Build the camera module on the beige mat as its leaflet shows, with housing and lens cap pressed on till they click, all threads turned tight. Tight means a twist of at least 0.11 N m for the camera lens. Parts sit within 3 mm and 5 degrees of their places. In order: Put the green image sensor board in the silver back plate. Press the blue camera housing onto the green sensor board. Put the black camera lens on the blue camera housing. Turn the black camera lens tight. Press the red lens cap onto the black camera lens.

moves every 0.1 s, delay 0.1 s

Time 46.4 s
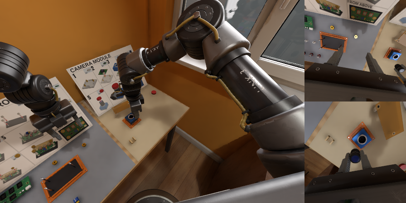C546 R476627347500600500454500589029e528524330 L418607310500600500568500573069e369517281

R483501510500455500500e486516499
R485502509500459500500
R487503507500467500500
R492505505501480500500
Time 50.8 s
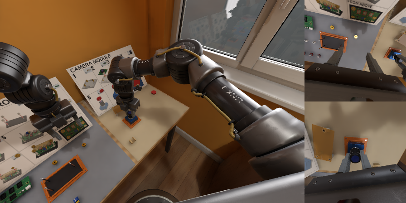C546 R469635351500600500579500439029e523545332 L418607310500600500568500573069e369517281

R500502500499558500500
R500502500500559500500e501503501
R500502500500558500500e500499500
R500502500500559500500e500497500
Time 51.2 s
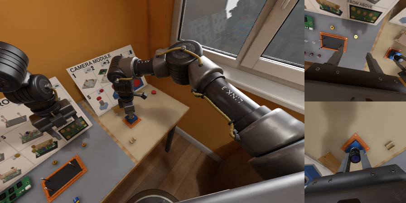C546 R469635351500600500508500400029e523545332 L418607310500600500568500573069e369517281

R500502500500558500500e500502500
R500502500500558500500e500501500
R500502500500558500500
R500502500500555500510
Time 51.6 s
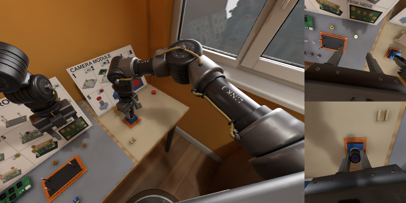C546 R469635351500600500432500427029e523546332 L418607310500600500568500573069e369517281

R500502500500535500500
R500501500500514500500
hold
hold
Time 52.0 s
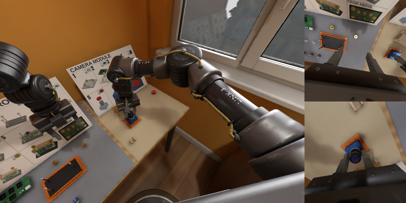C546 R469635351500600500408500461039e524548332 L418607310500600500568500573069e369517280

hold
R501500500500476500500e499491499
R501500500500452500500
R500499500500441500500
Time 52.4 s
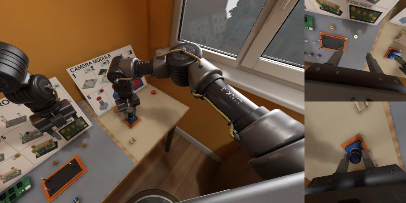C546 R469635351500600500425500434039e523546332 L418607310500600500568500573069e369517280

R500499500500440500500
R500499501500440500500e496483496
R500500500500440500500
R500500500500440500500
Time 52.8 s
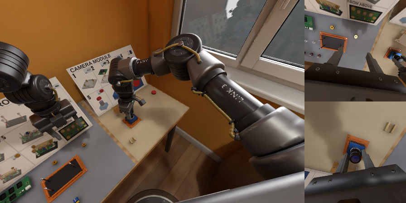C546 R469635351500600500500500400039e522539331 L418607310500600500568500573069e369517280

R500500500500440500500
R500500500499441500500e499497499
R500499501500440500500e501502501
R500500500500440501500e501501501
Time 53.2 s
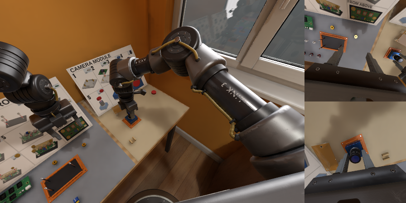C546 R469635351500600500576500436039e521537330 L418607310500600500568500573069e369517281

R500500500500441500500e501499500
R500499500500441500500e500500500
R500500500500439500500e500501500
R500500500500440500500e500500500
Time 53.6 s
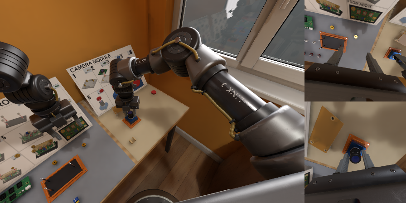C546 R469635351500600500599500516039e521537330 L418607310500600500568500573069e369517281

R500500500500441500500e501499500
R500500500500440500500e500500500
R500500499500439500500e500500500
R500500499500440500500e500500500
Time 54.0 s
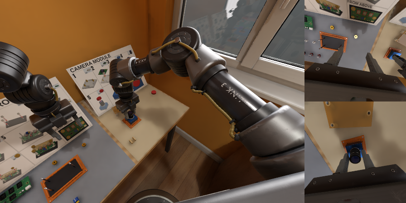C546 R469635351500600500553500585039e521537330 L418607310500600500568500573069e369517281

R500500500500441500500e501499500
R500500500500440500500e502501501
R500499500500440500500e501498500
R501500500500441500500e500499500
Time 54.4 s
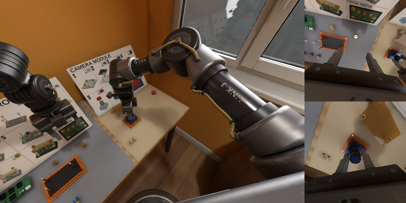C546 R469635351500600500471500596039e521537330 L418607310500600500568500573069e369517281

R500500500500444500487e502502501
R500500500499464500500
R500500500500485500500
hold
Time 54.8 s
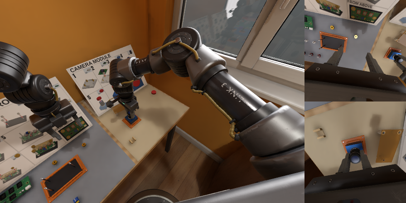C546 R469635351500600500426500567029e521537330 L418607310500600500568500573069e369517280

R500499499500504500500
R500500500500525500495
R500500500500548500500
R500500500500560500500
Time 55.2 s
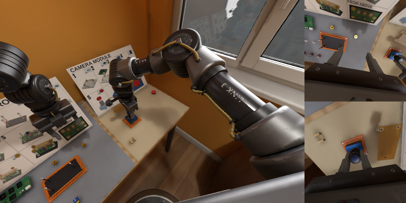C546 R469635351500600500452500588029e522540331 L418607310500600500568500573069e369517281

R500500500500562500500
R500500500500563500500
R500500500500563500500e504508503
R500500500500563500500e500501500
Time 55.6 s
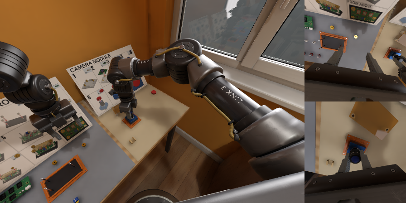C546 R469635351500600500528500596029e523545332 L418607310500600500568500573069e369517280

R500500500500563500500e500498500
R500500500500562500500e502501501
R500500500500563500500e500501500
R501500500500562500500e499499499
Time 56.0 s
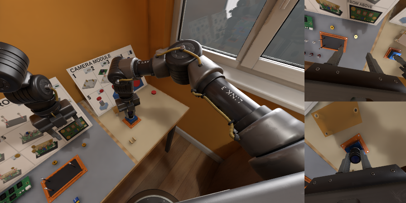C546 R469635351500600500596500528029e523545332 L418607310500600500568500573069e369517281

R500500500500563500500e500499500
R500500500500563500500e500501500
R500500500500564500500e500501500
R500500500500562500500e500501500
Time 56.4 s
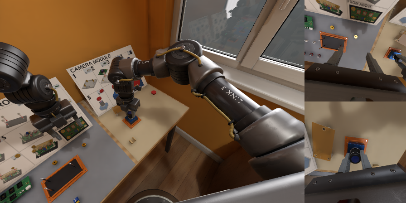C546 R469635351500600500581500441029e523545332 L418607310500600500568500573069e369517281

R500500500500562500500e500500500
R500500500500563500500e500500500
R500500500500562500500e500501500
R500500500500562500500e500499500
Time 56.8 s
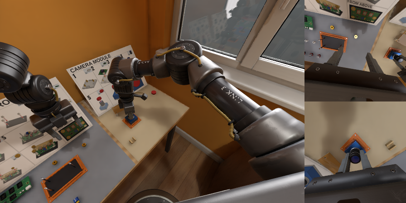C546 R469635351500600500506500400029e523546332 L418607310500600500568500573069e369518281

R500500500500563500500e500500500
R500500499500563500500e502501501
R500500500500563500500e500501500
R500500500500563500500
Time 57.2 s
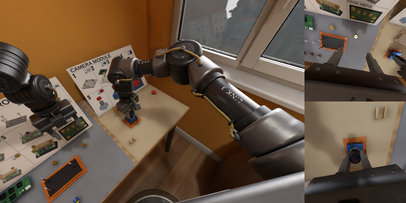C546 R469635351500600500426500433029e524545332 L418607310500600500568500573069e369517281

R500500500500559500510e502508502
R500500500500537500500
R500500500500515500500
hold
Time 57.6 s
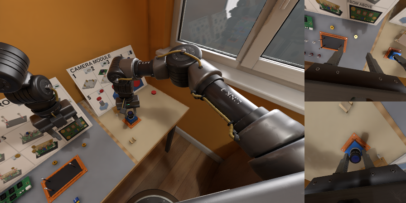C546 R469636351500600500401500484039e524548332 L418607310500600500568500573069e369518281

hold
hold
R500500500500474500500
R500500500500450500500
R500499500500438500500e498484498
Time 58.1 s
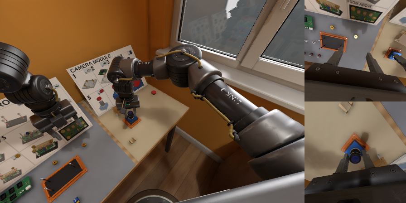C546 R469636351500600500408500461039e523547332 L418607310500600500568500573069e369518281

R501499500500438501500
R501500500500437500500
R501500501500437500500e495482495
R500499500500438500500
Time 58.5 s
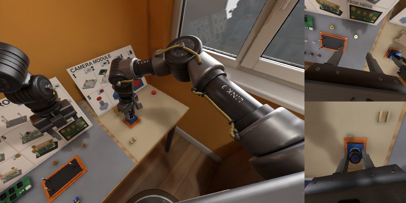C546 R469636351500600500472500404039e522540331 L418607310500600500568500573069e369518281

R500499500500438500500e497491497
R500500500500437500500e499497499
R500500501500438500500e502501501
R500500500500437500500e501503501
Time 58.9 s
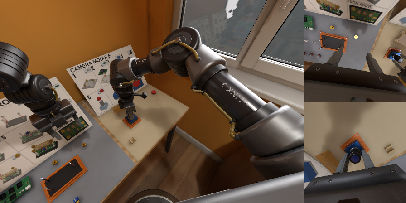C546 R469635351500600500558500418039e521537330 L418607310500600500568500573069e369517281

R500500500500438500500e502502501
R500500500500437500500e500500500
R500499500500437500500e499497499
R499500500500437500500e499498499
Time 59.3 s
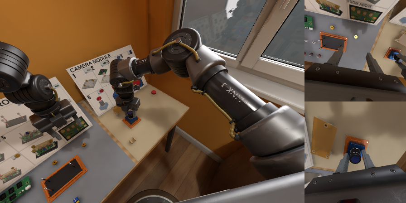C546 R469636351500600500600500494039e521537330 L418607310500600500568500573069e369517281

R500500500500437500500e500500500
R500500500500438500500e502501501
R500500500500438500500e502502501
R500500499500437500500e500501500
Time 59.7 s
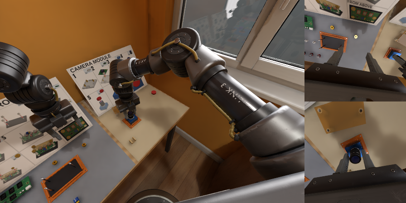C546 R469636351500600500567500574039e521538330 L418607310500600500568500573069e369518281

R500500500500437500500e500496499
R500499500500437500500e499497499
R500499500500442500486e501502501
R500500499499462500500
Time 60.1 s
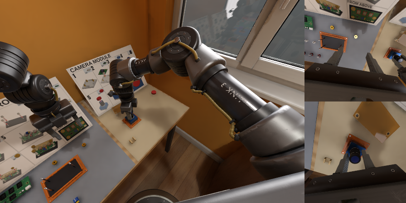C546 R469635351500600500495500600039e521537330 L418607310500600500568500573069e369517281

R501500500500485500500
R500500500
hold
hold
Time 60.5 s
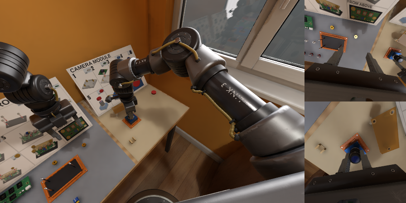C546 R469635351500600500462500592029e521537330 L418607310500600500568500573069e369517281

R500500500500505500495
R500500500500525500500
R500500500500547500500
R500500500500559500500
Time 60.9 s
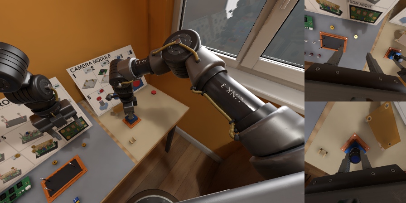C546 R469635351500600500495500600029e522540331 L418607310500600500568500573069e369517281

R500500500500563500500
R500500500500562500500
R500500500500562500500e504509503
R500500500500562500500e502500501
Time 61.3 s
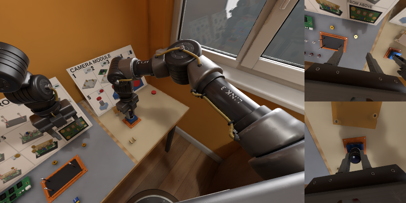C546 R469635351500600499574500567029e523546332 L418607310500600500568500573069e369517281

R500500500500563500500e500499500
R500500500500563500500e499500499
R500500500500562500500e500500500
R501500500500562500500e501499500
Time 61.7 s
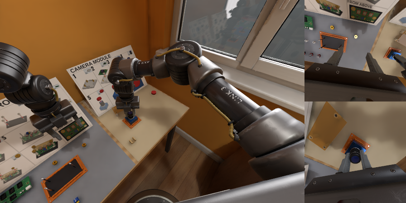C546 R469636351500600500599500483029e523546332 L418607310500600500568500573069e369518281

R501500500500563500500e501500500
R501500500500562499500e501501501
R500500500500563499500e499499500
R500500500500563500500e500499500
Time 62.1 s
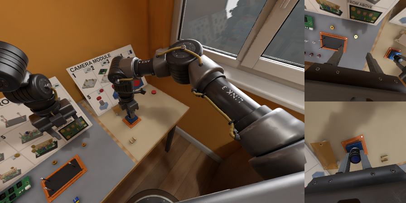C546 R469636351500600500548500412029e524545332 L418607310500600500568500573069e369517281

R500500500500562500500e500501500
R500500500500562500500e500501500
R500500500500562500500e500500500
R500500499500562500500e500500500
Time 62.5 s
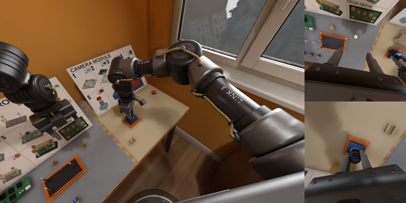C546 R469635351500600500462500407029e524545332 L418607310500600500568500573069e369517281

R500500500500563500500e501502501
R500500500500562500500
R500500500500559500510e502509502
R500500500500538500500
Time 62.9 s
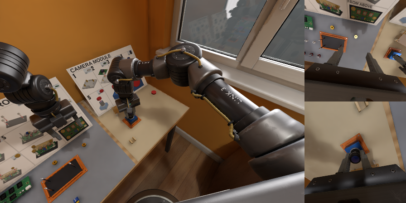C546 R469636351500600500404500471029e524548332 L418607310500600500568500573069e369517281

R500500500500515500500
hold
hold
hold
R500500499500474500500
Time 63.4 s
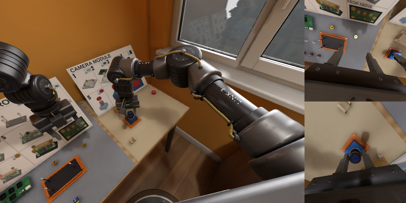C546 R469636351500600500401500484039e524548332 L418607310500600500568500573069e369517281

R500500500500450500500e499486499
R500500500500438500500
R501499500500437500500
R501500500500437500500e498483497
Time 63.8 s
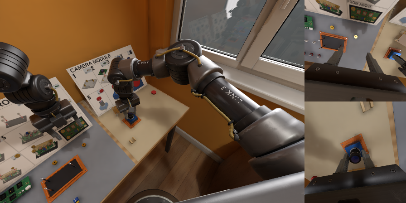C546 R469636351500600500433500426039e523543332 L418607310500600500568500573069e369517281

R501500501500438500500
R500499500500438500500
R499499500500438500500e496493497
R500500500500438500500e499498499
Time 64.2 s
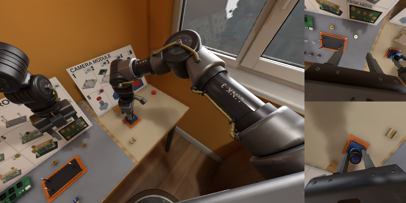C546 R469636351500600500517500401039e521538330 L418607310500600500568500573069e369517281

R500500501500438500500e501499500
R501499501500437500500e500499500
R500499500500436500500e499501500
R500500500500437500500e500500500
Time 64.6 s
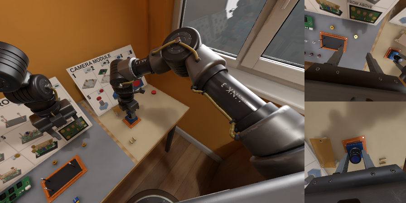C546 R469636351500600500587500451039e521537330 L418607310500600500568500573069e369517280

R500500500500437500500e500501500
R500500500500438500500e499502500
R500500500500438500500e500500500
R500500500500438500500e500500500
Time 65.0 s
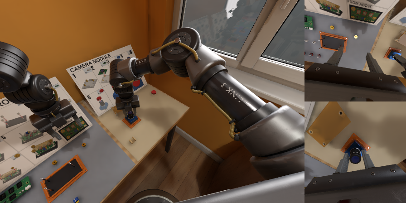C546 R469636351500600500593500538039e521538330 L418607310500600500568500573069e369517281

R500500499500437500500e500500500
R500500499500437500500e500500500
R500500500500438500500e501499500
R500500500500438500500e500500500
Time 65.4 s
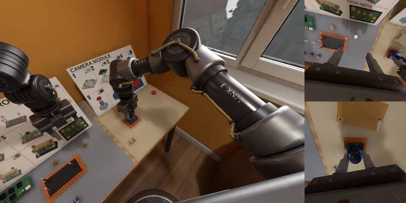C546 R469636351500600500528500596039e521537330 L418607310500600500568500573069e369517280

R500499500500441500486e501502501
R500499500500462500500
R500500500499485500500
hold
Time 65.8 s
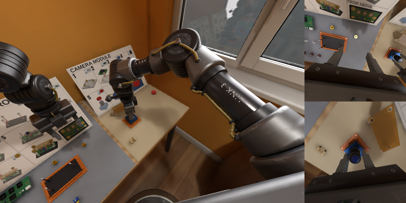C546 R469636351500600500463500593030e521538330 L418607310500600500568500573069e369517281

hold
hold
R500500499500504501495
R500500500500525500500
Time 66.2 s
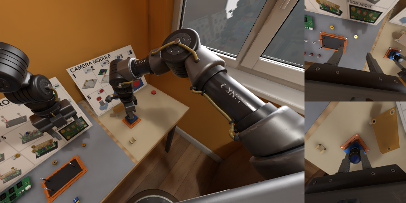C546 R469636351500600500464500593029e521538330 L418607310500600500568500573069e369517281

R500500500500548500500
R500500500500560500500
R500500500500562500500
R500500500500562500500
